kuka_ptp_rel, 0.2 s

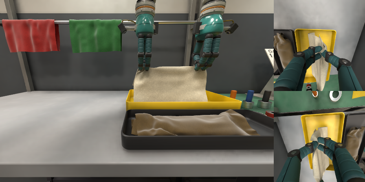R joints 107 69 -61 95 -85 99 52, 548 -225 146, 10 1 -99, -99 0 -10, 0, tips 0 -12 145, 12 2 145, -12 1 146. L joints 123 33 -74 74 -83 95 68, 548 -24 146, 10 0 -99, 99 -1 10, 0, tips 0 12 145, 12 -1 146, -12 -1 147. Torso joints 413. Base. Head 0 13. Camera 193 0 135, 98 0 -22, 0 -100 0

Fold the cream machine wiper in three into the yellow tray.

R: PTP_REL {A1 0.80, A2 1.42, A3 0.95, A4 2.47, A5 0.05, A6 0.15, A7 1.35}
R: GRIP(0.5)
L: PTP_REL {A1 1.22, A2 1.16, A3 0.40, A4 2.81, A5 -0.32, A6 0.23, A7 2.22}
